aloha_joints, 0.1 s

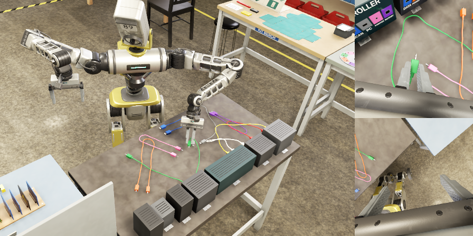R joints -2 119 25 114 125 -97 33, 320 -338 337, 0 0 -100, 0 -100 0, 110. L joints 96 67 -113 130 55 -55 55, 423 215 101, 48 -16 -86, -34 -94 -1, 15. Torso joints 448. Base. Camera 1575 -195 1289, -73 21 -65, 22 97 8
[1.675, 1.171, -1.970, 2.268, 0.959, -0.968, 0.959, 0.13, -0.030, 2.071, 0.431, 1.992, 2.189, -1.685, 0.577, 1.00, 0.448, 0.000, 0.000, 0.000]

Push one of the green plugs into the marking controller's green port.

[1.645, 1.188, -1.938, 2.252, 0.892, -1.088, 1.204, 0.00, -0.030, 2.071, 0.431, 1.992, 2.189, -1.685, 0.578, 1.00, 0.448, 0.000, 0.000, 0.000]
